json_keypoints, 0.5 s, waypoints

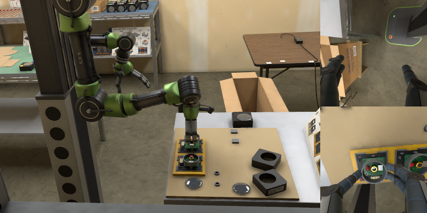R 422 -149 1003, 1 0 -100, 1 -100 0, 51, tips 0 -34 145, 12 34 147, -12 34 147. L 136 220 1031, 34 0 -94, -94 0 -34, 126, tips 0 75 145, 12 -74 147, -12 -74 147. Base. Camera 489 -1397 1762, -13 88 -45, 99 11 -6
{"right": {"points": [421.7, -148.6, 1122.9, 422.0, -113.0, 1002.9, 422.7, -184.3, 1002.9], "thumb": [0.0, -34.2, 145.0], "index": [11.5, 34.2, 146.7], "middle": [-11.5, 34.2, 146.7]}, "left": {"points": [95.5, 220.8, 1143.5, 67.2, 220.5, 1005.9, 204.8, 220.3, 1055.2], "thumb": [0.0, 75.2, 145.4], "index": [11.5, -74.1, 146.5], "middle": [-11.5, -74.1, 146.5]}, "base": [0.0, 0.0, 0.000]}

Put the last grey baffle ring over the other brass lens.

{"right": {"points": [421.4, -149.2, 1117.9, 421.4, -121.0, 998.0, 422.0, -177.3, 997.9], "thumb": [0.0, -26.1, 143.8], "index": [11.5, 26.3, 145.7], "middle": [-11.5, 26.3, 145.6]}, "left": {"points": [95.5, 220.8, 1143.5, 67.3, 220.4, 1005.9, 204.8, 220.3, 1055.2]}, "base": [0.1, 0.1, 0.000]}
